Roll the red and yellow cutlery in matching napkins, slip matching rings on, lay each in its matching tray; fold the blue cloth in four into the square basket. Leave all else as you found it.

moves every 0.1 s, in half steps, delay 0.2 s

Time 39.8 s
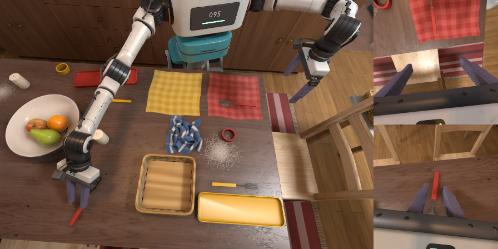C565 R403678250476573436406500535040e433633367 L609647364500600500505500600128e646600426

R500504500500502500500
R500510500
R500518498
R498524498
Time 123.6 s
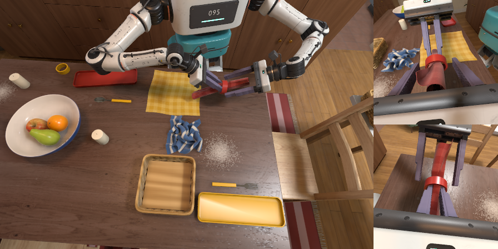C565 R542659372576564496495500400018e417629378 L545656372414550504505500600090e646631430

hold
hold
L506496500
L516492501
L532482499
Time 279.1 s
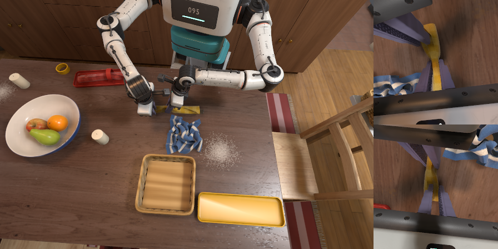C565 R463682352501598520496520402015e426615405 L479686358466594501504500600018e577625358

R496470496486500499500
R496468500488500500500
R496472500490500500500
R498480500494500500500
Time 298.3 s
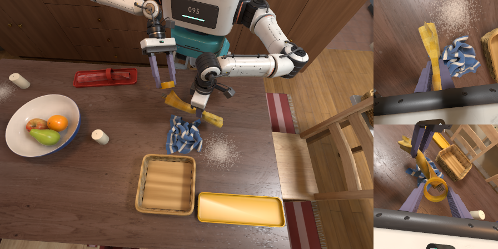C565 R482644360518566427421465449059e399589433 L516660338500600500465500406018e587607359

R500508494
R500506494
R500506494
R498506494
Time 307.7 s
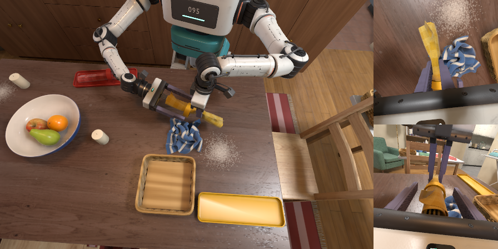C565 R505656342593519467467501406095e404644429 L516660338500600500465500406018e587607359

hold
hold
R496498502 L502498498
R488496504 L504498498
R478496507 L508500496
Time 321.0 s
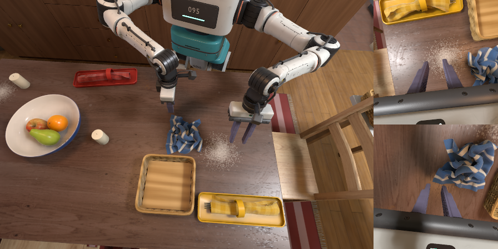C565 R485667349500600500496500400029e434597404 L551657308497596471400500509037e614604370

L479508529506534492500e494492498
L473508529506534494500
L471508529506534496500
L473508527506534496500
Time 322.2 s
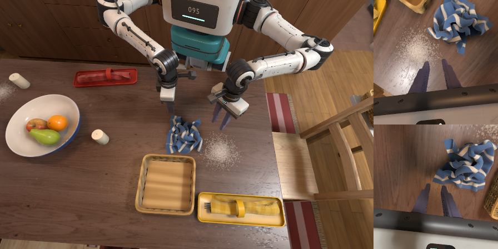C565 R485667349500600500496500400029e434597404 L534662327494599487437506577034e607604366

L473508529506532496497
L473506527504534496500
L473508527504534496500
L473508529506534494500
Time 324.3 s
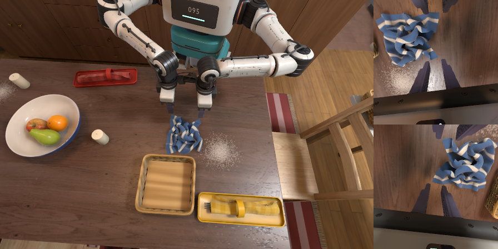C565 R485669349500600500492500400029e434598403 L518669344500600500497500600031e591606360

R502530496500516500500 L498530494500470500500
R500528496500516500500 L498528494500470500493
R500528496500514500500 L498528494500472500500
R500528496500512500497 L498528494500476500500
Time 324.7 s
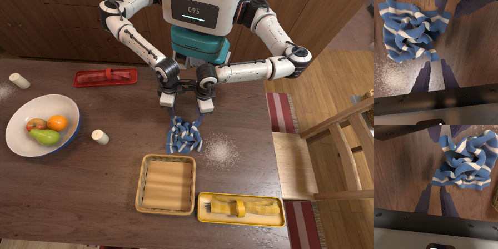C565 R486675348500600500482500402024e435601402 L517675343500600500476500597028e590608360

R500524498500508500500 L500524496500484500500
R500520500500504500500 L500520498500490502500
R500518500 L500518498
R500518500e500504500 L500518500500498500500
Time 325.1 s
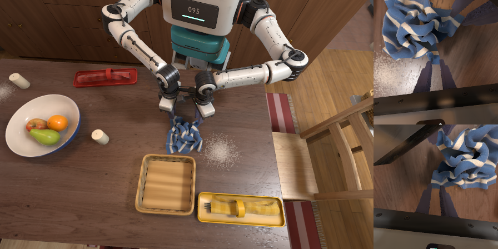C565 R486681347500600500473500404021e435604402 L517681341500600500459500591021e589611360

R500518500e500504500 L500516500
R500516500e500506500 L500516500
R500516500e500506500 L500516500
R502514498 L500514500
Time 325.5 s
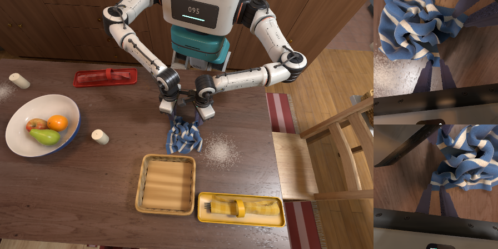C565 R486685347500600500472500404021e435605401 L517685341500600500457500590021e590613359

R502510498 L500508500
R500506500 L500506500
hold
hold
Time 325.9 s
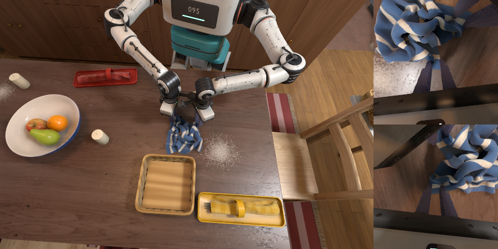C565 R486688347500600500472500404021e436607401 L517688341500600500457500590021e589614359

R500502500500502500497 L500504500500500500496
hold
hold
hold
hold
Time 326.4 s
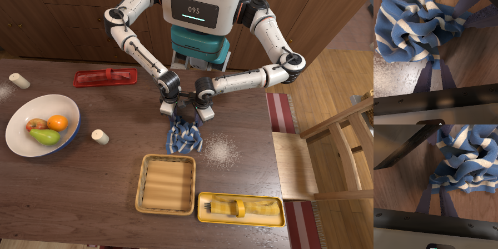C565 R486688347500600500472500404021e436607401 L517688341500600500457500590017e590614359

hold
R498502500500500500497 L500504502500500500497
hold
hold
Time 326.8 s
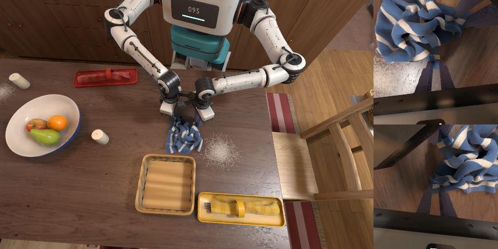C565 R486688347500600500471500404018e436607401 L517688341500600500457500590017e590614359

R500504500500498500497 L500504500502500500497
hold
L500504502
R500502500500500500494 L500504502500500500494
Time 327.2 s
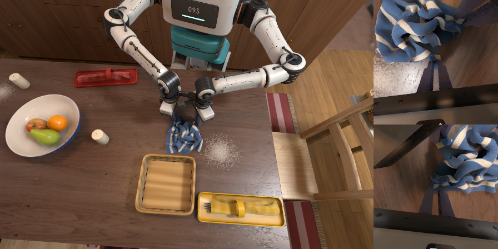C565 R486688347500600500472500404012e436607401 L517688341500600500457500590012e590614359

R500502500500500500494 L500504502500500500494
R498504500500500500495
hold
hold
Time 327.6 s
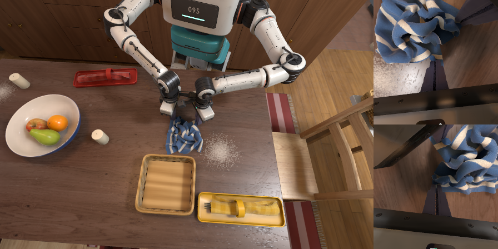C565 R486688347500600500472500404003e435607401 L517688341500600499457500590002e590614359

hold
L500504500502500500495
hold
hold
hold
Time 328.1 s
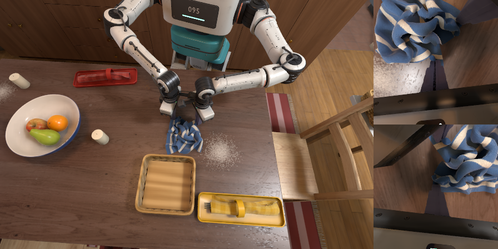C565 R486688347500600500472500404000e435607401 L517688341500600500457500590002e590614359

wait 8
R500502500
R500500500502500500510
R500496498500500500506
R500490498500498500518
R500486494500496500500
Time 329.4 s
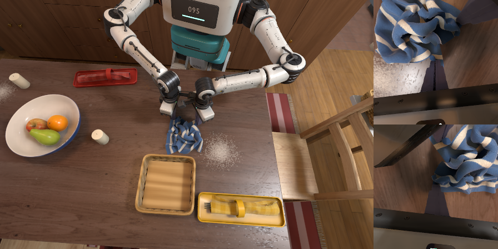C565 R486688347500600500472500404000e436607401 L517688341500600500457500590001e590614359

R500484490500492500537
R498484488500490500500
R498484488500490500513
R498490492500492500500
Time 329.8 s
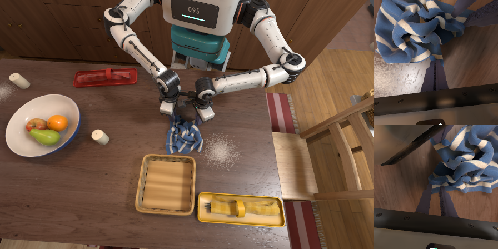C565 R486685346500600500476500403031e436606401 L517688341500600500457500590001e590614359

R500494494500494500500
hold
hold
hold
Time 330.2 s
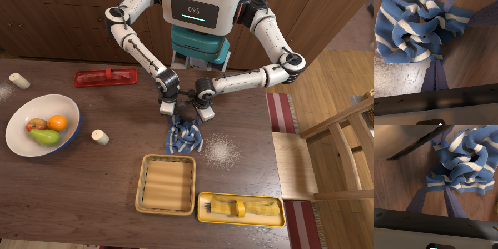C565 R486683344500600500482500402044e437606401 L517688341500600500457500590001e590614359

R498502500500498500500
R498504500500494500496
R496508502500490500500
R496510502500486500494
R496512502500486500500
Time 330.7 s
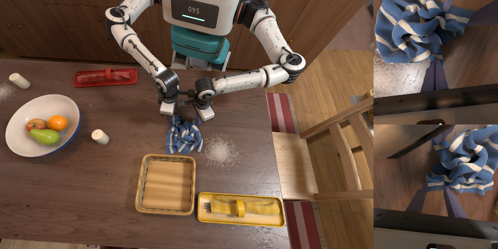C565 R486683344500600500484500401044e437606401 L517688341500600500457500590001e590614359

R496514502500488500500
R496514500500492500500
R498512500
R500512500
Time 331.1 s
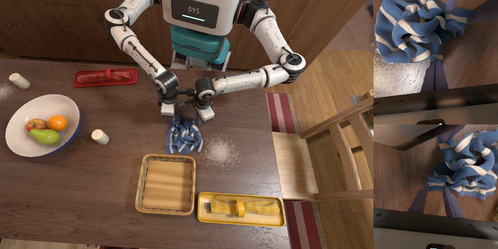C565 R485686345500600500494500400038e436607401 L517688341500600500457500590001e590614359

R500510500
R500506498
R500504498
R500504500
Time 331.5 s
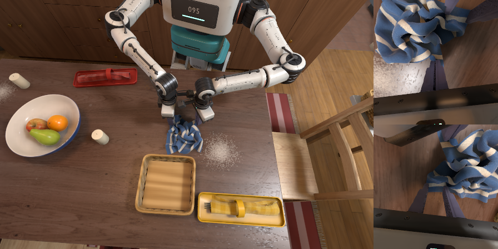C565 R484688345500600500496500400038e436609401 L517688341500600500457500590001e590614359

hold
hold
R500504500500500500495
hold
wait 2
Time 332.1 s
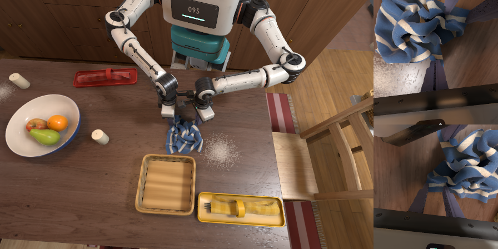C565 R485688344500600500496500400038e436609401 L517688341500600500457500590001e590614359

R500504500500500500497
hold
hold
hold
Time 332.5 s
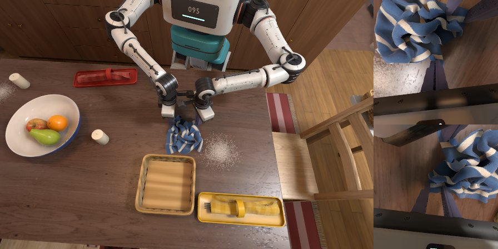C565 R485688345500600500496500400031e436609401 L517688341500600500457500590001e590614359

R500504500500500500497
hold
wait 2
R500504500500500500497
hold
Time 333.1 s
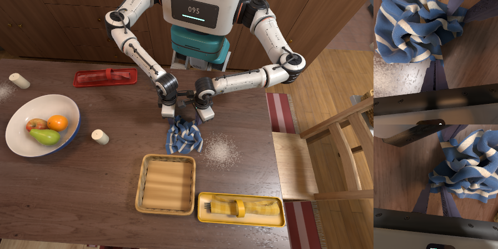C565 R485688345500600500496500400028e436609401 L517688341500600500457500590001e590614359

hold
hold
R498504500500500500496
hold
hold
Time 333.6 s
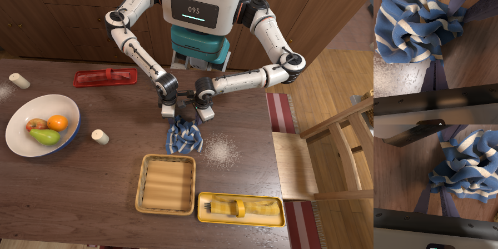C565 R485688345500600500496500400025e436609401 L517688341500600500457500590001e590614359

R500504500
R500504500500500500497
hold
hold
hold
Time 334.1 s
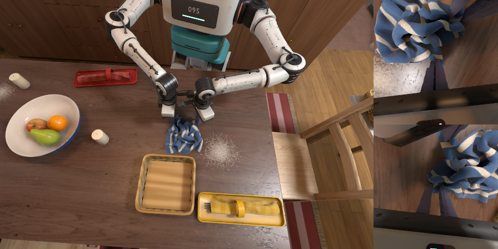C565 R485688345500600500496500400018e436609401 L517688341500600500457500590001e590614359

R500504500500500500497
R500504500500500500497
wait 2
R498504500500500500496
hold
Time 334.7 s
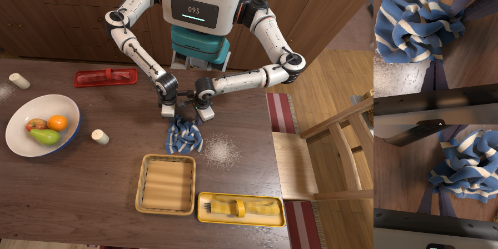C565 R485688345500600500496500400016e436609401 L517688341500600500457500590001e590614359

hold
R500504500
R500504500502500500494
R500504500502500500494
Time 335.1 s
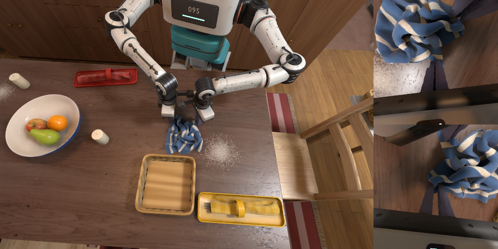C565 R485688345500600500496500400012e436609401 L517688341500600500457500590001e590614359

R500504500500500500495
hold
hold
hold
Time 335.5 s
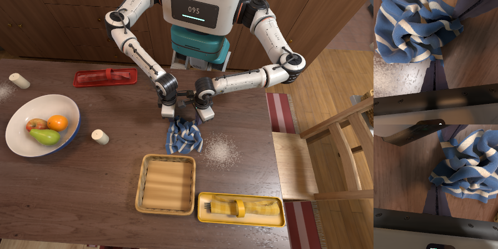C565 R485688345500600500496500400003e436609401 L517688341500600500457500590001e590614359

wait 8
R498500500 L502500502500504498500
R494496502498500500500e492488504 L504496504498506498500
R490490506496500500500 L504490506496512500500e508484502
R488482508494500500500 L506482508494518500500e508482502
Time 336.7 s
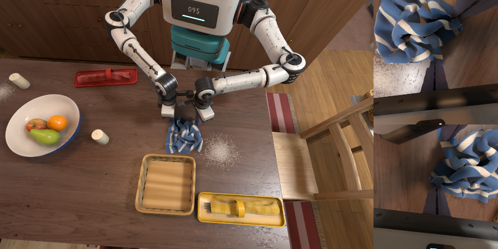C565 R484688345500600500496500400002e436609401 L517688341500600500458500591001e589614359

R484476507492500500500 L508476510492520498500
R482474509492500500500 L508474510492522498500
R482474509492500502500 L508474510492524498500
R482474509492500502500 L508476510492524498500
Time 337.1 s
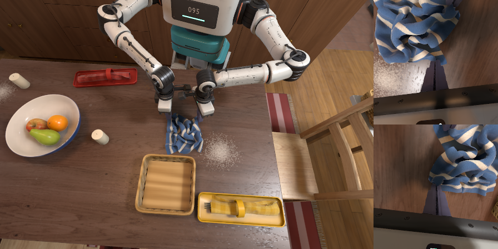C565 R481684346500600494496494400002e431605403 L518684343501600494471506595001e591611360

R480476509494500500500 L508474510492522498500
R480476509494500500500 L508474510492522498500
R482476509492500500500 L508476510492522498500
R482472509490500502500 L508474510492520498500
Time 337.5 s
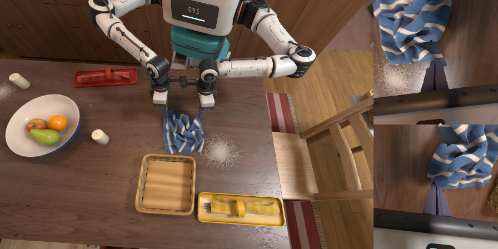C565 R477678348500599488496488401002e424601407 L520678346501599488488512599001e594608361

R480470507490500502500 L508470510490516500500
R482468507490500500500 L506466508488510500500
R484464505488500500500e473474527 L506464506488506500500
R484462505486500501500 L506464504486502499500
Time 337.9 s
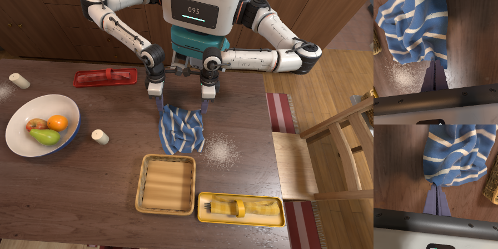C565 R472672350499598481496481402002e417597412 L522671348499598480502520598001e597605362

R484460507486500501500 L506462504486500499500
R482460505486500501500 L504460504486500499500e504472506
R482460505486500499500 L504460504486500501500
R484460505484500499500 L506460506484500501500
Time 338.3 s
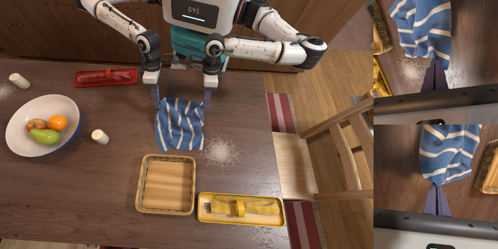C565 R469663352499595470496470405002e412592418 L523663349499595470504530595001e598601363

R486460505484500501500 L506458504484500499500
R488456504486500501500 L504456502486500499500
R492452502486500501500e489476526 L502452502486500499500
R496448500484500501500 L500448502484500501500
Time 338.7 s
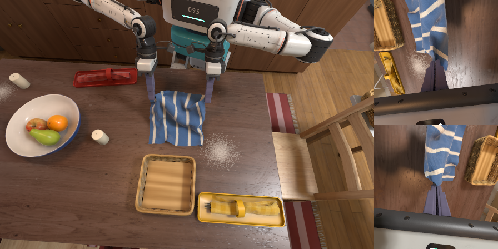C565 R465654353498591459497459409002e406588424 L524653350498591459504541591001e599595365

R498446500484500501500 L500446500482500501500
R500444500484500499500 L500446500484500499500
R500444500484502499500 L500444500484500499500
R500444500482500501500 L500444498484500499500e496464512
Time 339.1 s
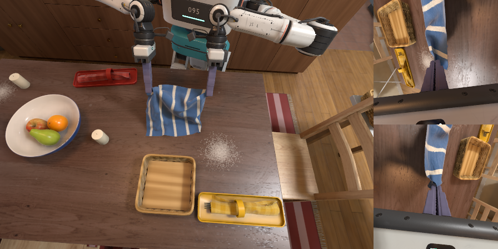C565 R464642353498585448497448415002e404583430 L524642350498585447504553585001e599590366

R500444500482500501500 L500444498482500501500e497454520
R500444500484500501500 L500444500482500501500e501450526
R500444500484500501500 L500444500484500501500e501448532
R500444500484500499500 L500444500484500501500e501452532
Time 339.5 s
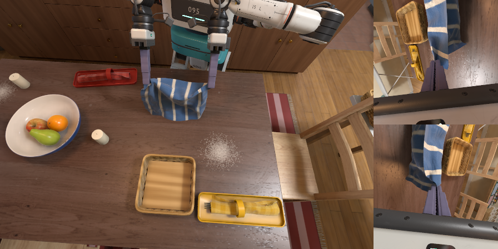C565 R464629353497578437497437423002e402580434 L524629350497577437503563577001e598581369

R500442500482500499500 L500444500484500501500e499460528
R500444500482500501500 L500444500484500499500e499462528
R500448500484500501500 L500448500484500499500e501462530
R500454500488500500500 L500454500486500501500e501470526
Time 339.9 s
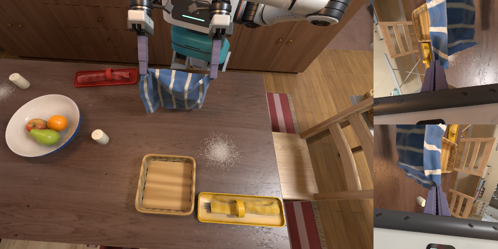C565 R464616353497569427497427432002e401577439 L524616350497569428503572569001e598571376

R500466500490500500500 L500466500490500502500
R500482500 L500480500494500500500
R500492498
R500498500498500500500
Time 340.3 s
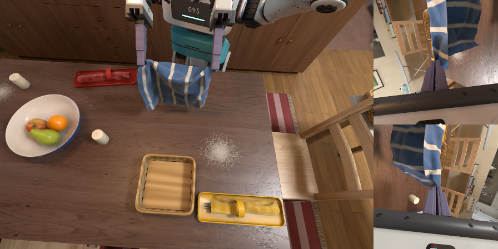C565 R464608353497562422497422438002e401574442 L524607350497562422503578562001e599565381

R502500500 L500500500
R500500500
hold
hold
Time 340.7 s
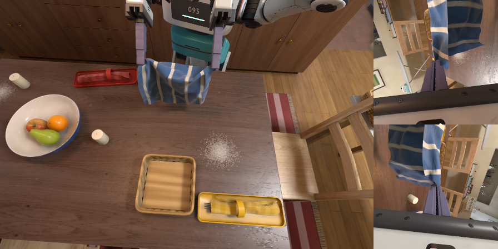C565 R464607353497561421497421439002e401574442 L524607350497562421503579562001e598564381

hold
hold
hold
hold
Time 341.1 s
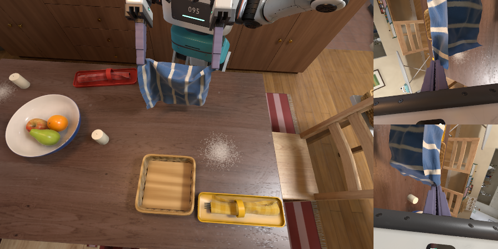C565 R464607353497561421497421439002e401574442 L524607350497562421503579562001e598564381

hold
hold
hold
hold
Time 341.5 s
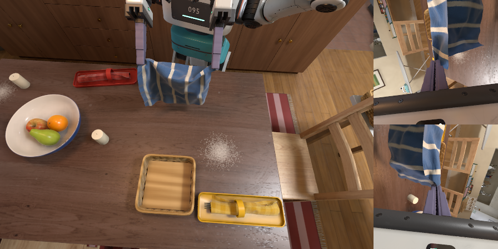C565 R464607353497561421497421439002e401574442 L524607350497562421503579562001e598564381

hold
hold
hold
hold
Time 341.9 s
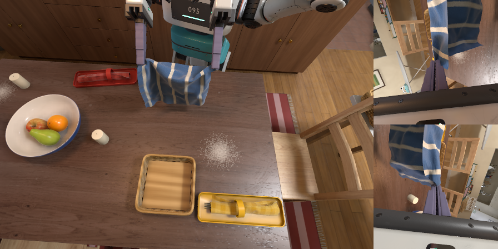C565 R464607353497561421497421439002e401574442 L524607350497562421503579562001e598564381

hold
hold
hold
hold
hold
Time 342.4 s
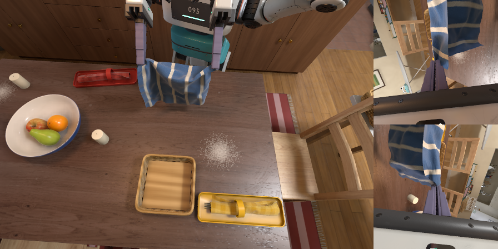C565 R464607353497561421497421439002e401574442 L524607350497562421503579562001e598564381

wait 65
R500502502502500500500 L500502502
R500506506 L500506506
R500512512502500500500 L502512512502500500500
R499518516504500500500 L503518516504500500500
R499522520506500500500 L503522518506500500500
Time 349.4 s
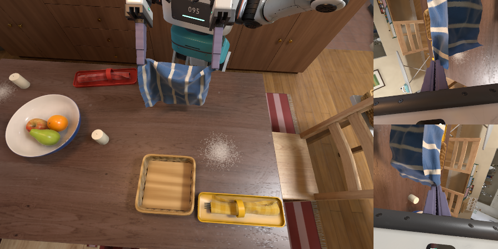C565 R464608353497562422497422438002e401574442 L524607351497562421503579562001e598564381

R497524522506500500500 L503524520506500500500
R497524522506500500500e496500510 L501524522506500498500
R499524522506500500500 L501524524506500498500
R499524522506500500500 L503524522506500500500
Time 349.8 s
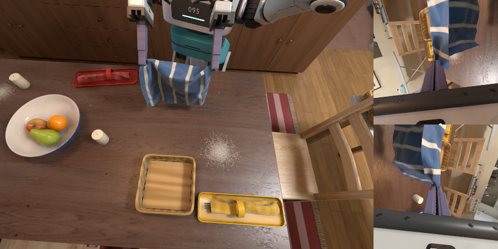C565 R464612358497565424498424435002e399575443 L525612355497565424503576565001e598565381

R499524522506500500500 L503524522506500500500
R499524522506500498500 L503524522506500500500
R499524522506500498500 L503524522506500500500
R499524522506500500500 L501522520506500500500
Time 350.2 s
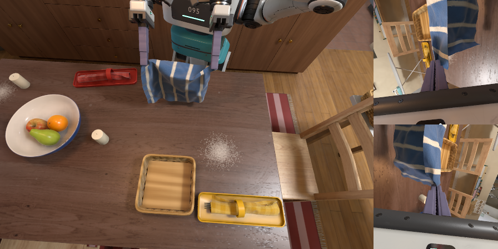C565 R464618363497568427498427432002e398576445 L525617360497568427503573568001e596565380

R499524518506500500500 L501522518506500498500
R500522512506500500500 L501522514506500498500
R498520506 L502522506506500500500
R498520498504500500500 L502520496
